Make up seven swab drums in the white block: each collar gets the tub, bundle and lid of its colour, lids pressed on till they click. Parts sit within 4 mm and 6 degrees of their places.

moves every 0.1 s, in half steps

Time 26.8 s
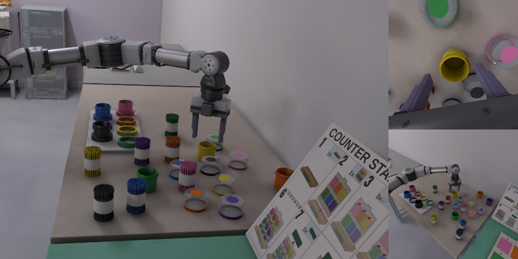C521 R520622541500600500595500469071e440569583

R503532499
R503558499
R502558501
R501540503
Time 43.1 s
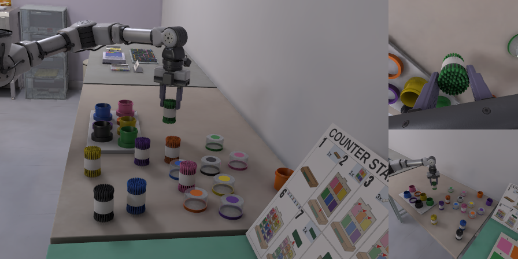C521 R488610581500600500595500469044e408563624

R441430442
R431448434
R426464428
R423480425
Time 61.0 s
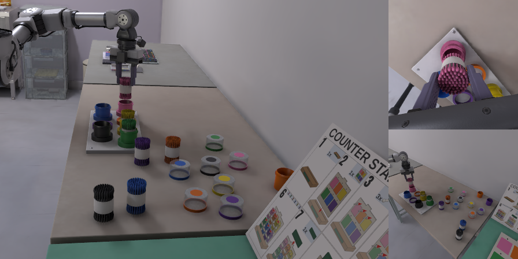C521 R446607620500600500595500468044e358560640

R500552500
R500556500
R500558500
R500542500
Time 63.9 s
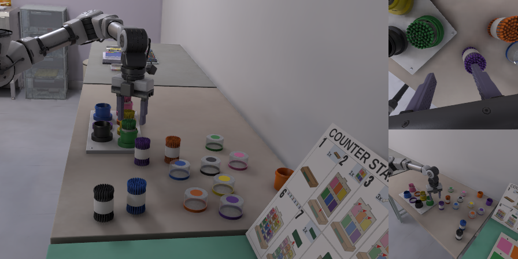C521 R463609530500600500595500469059e420553610

R521502391
R521502391
R521504391
R521504391
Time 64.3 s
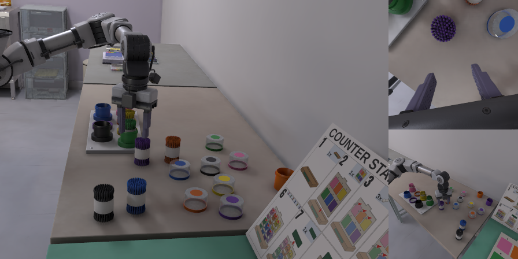C521 R468610507500600500595500469059e432553591

R520506390
R519506392
R521508392
R521510392
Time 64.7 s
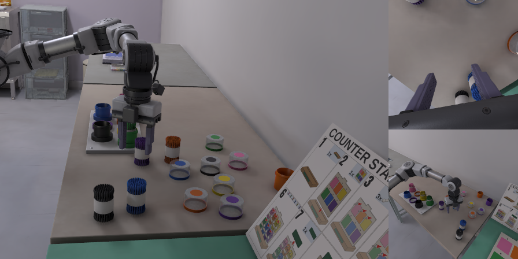C521 R472611484500600500595500469059e440554569

R520514394
R519520409
R514522426
R509514459
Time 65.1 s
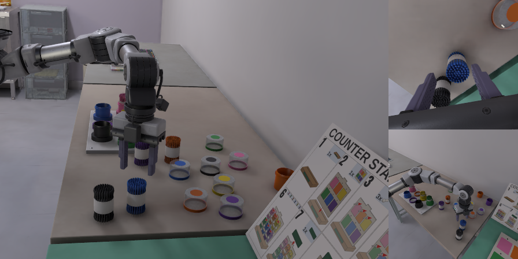C521 R476615465500600500595500469059e443558550

hold
R502500501
hold
R500504500
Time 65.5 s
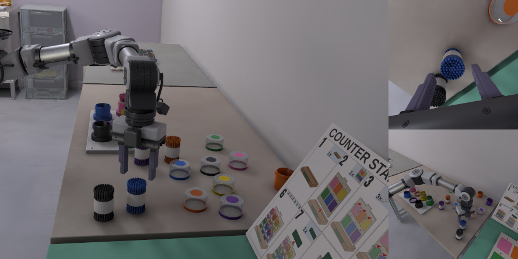C521 R476615463500600500595500469059e443559548

R499526502
R499548504
R499550502
R500536500
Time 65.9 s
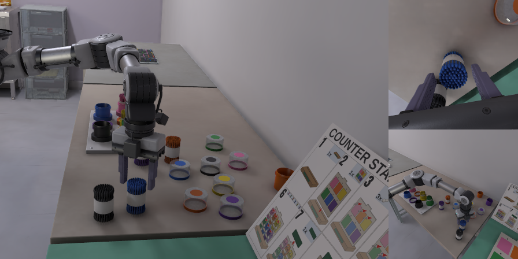C521 R476623463500600500595500469059e444562549

R500518500
hold
hold
R500500500500500500484
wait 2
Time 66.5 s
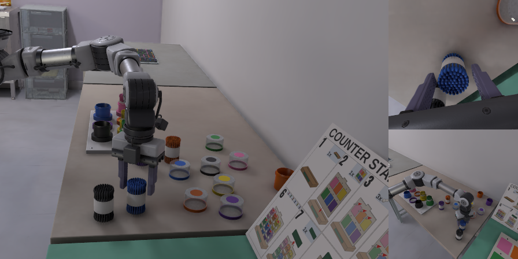C521 R476625463500600500595499468059e444563549

hold
hold
hold
hold
hold
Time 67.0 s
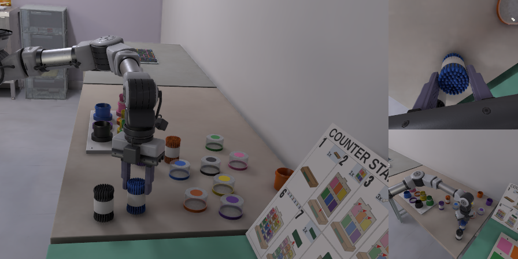C521 R476625463500600500595500468045e444563549

R497468508
R492436521
R484424549
R474434576
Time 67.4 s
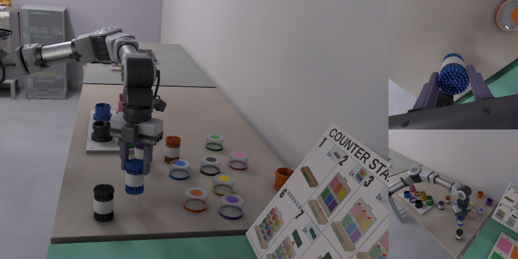C521 R473614470501600500595499468045e443558554

R470446593
R468454599
R466464603
R465470606
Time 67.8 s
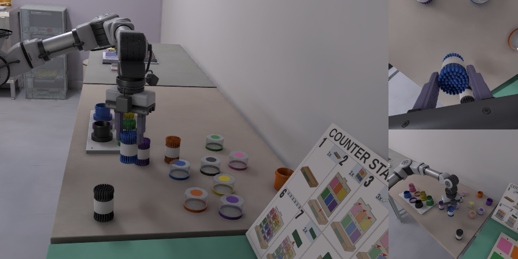C521 R467605491501600500595499468045e438551574

R464474608
R464476608
R465480606
R462484608
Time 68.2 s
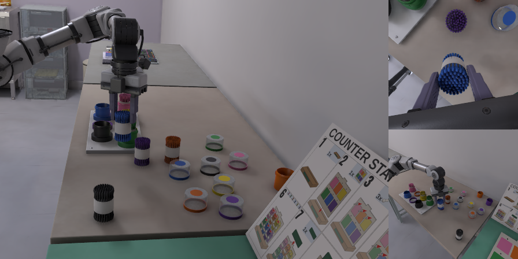C521 R459600513501600500595499468045e428548596

R462486609
R463488610
R464490608
R464492608
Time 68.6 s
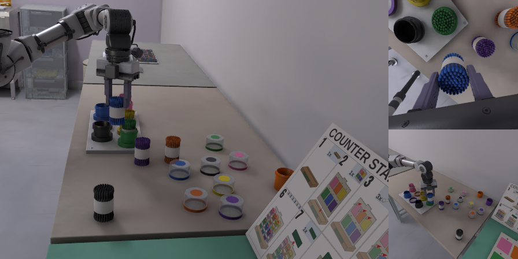C521 R451598536501600500595499468045e413549615

R463494610
R463496610
R463498610
R464498608
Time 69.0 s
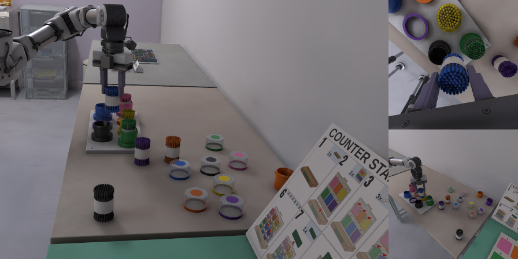C521 R444597559500600500595499468045e394554630

R463500610e398526550
R463500610e384500538
R464502608e384500530
R462504608e387496518
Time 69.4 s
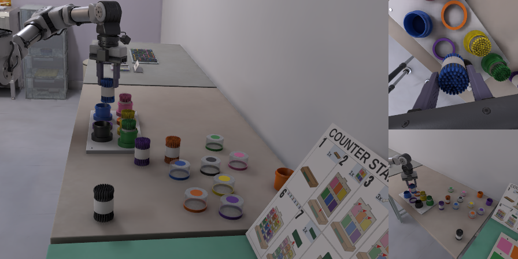C521 R436597581500600500595500468045e371557638

R464506608e390498510
R465508606e402508506
R468512593e418514504
R474518576e434496495
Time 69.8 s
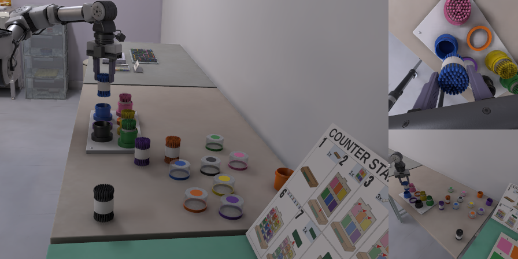C521 R429599602500600500595500468045e350559640

R486522544e458488493
R496524518
R502518501
R501510498
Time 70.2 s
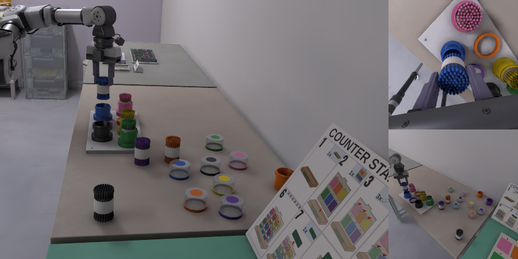C521 R428603606500600500595500468045e345558639

hold
hold
hold
R500518500
R500536500
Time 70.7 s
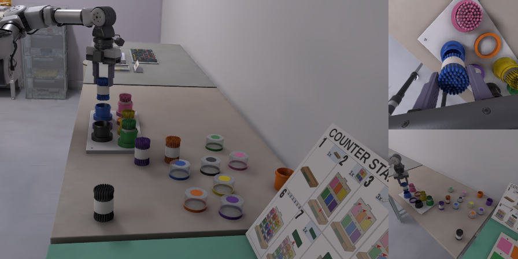C521 R428605606500600500595500468045e345559640

R500548500
R500552500
R500558500
R500558500
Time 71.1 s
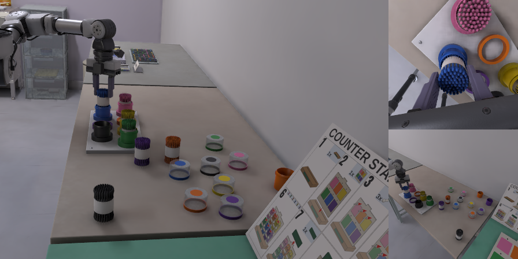C521 R428616606500600500595500469045e344564641

R500542500
R500522500500500500514
hold
hold
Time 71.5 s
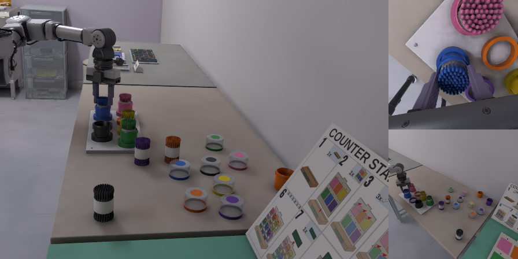C521 R428622606500600500595500469045e344567641

hold
hold
hold
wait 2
R500468494
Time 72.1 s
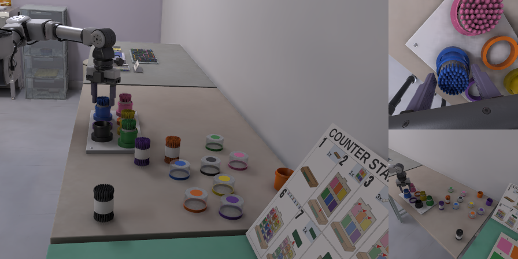C521 R428621606500600500595500469059e345567641

R503440482
R512444445
R519468409
R524486389
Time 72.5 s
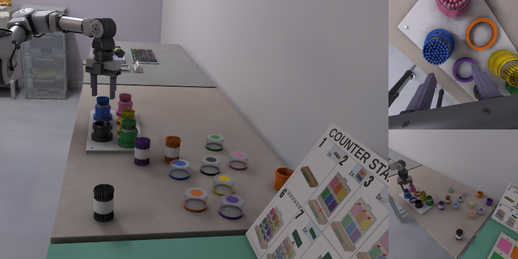C521 R431612592500600500595500469059e352560640

R523490385
R523492385
R523494385
R523496385
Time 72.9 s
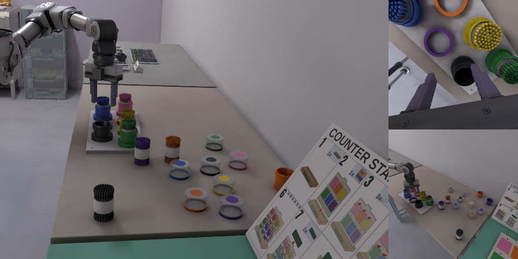C521 R435610568500600501595501469059e372553637

R523496385e616496464
R523496385e619502457
R523498385e615498444
R523498385e615508436
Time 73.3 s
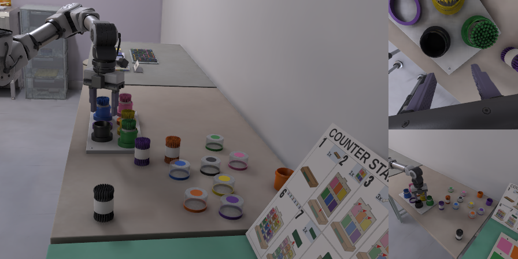C521 R440609544500600501595500469059e397551627

R523498385e610510428
R525500386e598498419
R523500387
R523500387e585508408
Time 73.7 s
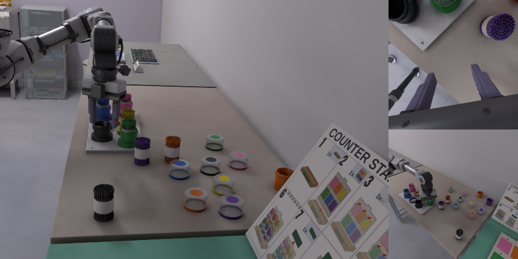C521 R445609520500600501595500469059e418551610

R523502387e583526403
R523504385e572520399
R523504385
R523502387
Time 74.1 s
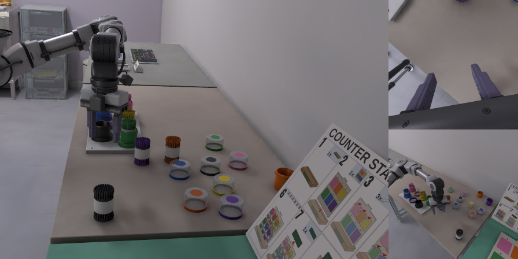C521 R450610496500600500595500469059e434554589

R523504387
R525506388
R525508388
R523512387
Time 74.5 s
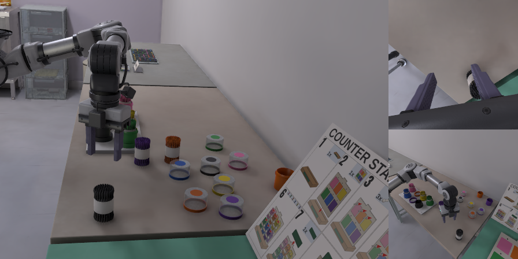C521 R455611472500600500595500469059e441555565

R524514389
R521518403
R518522423
R512516457
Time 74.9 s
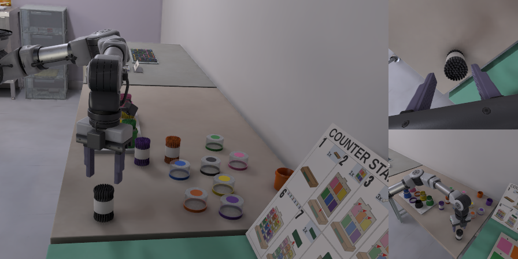C521 R459615454500600500595500469059e443558544

R506506485
hold
hold
R499526502
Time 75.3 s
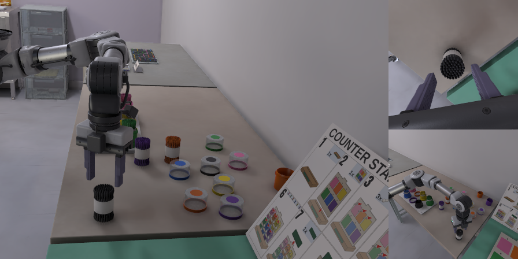C521 R459615453500600500595500469059e443559542

R499550504
R499552504
R499536502
R500518500
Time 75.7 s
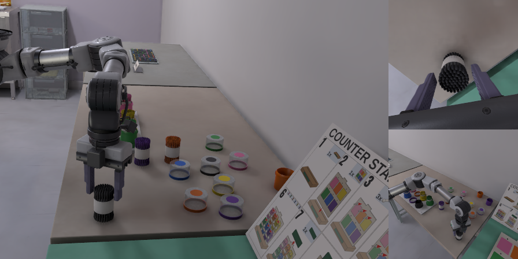C521 R458625453500600500595500469059e444563543

hold
hold
R500500500500500500485
hold
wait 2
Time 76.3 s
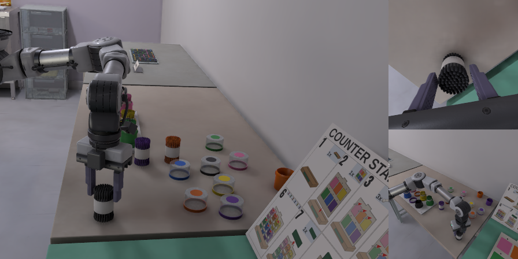C521 R459625453500600500595500469046e444563543

hold
hold
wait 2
R500468506
R496438516
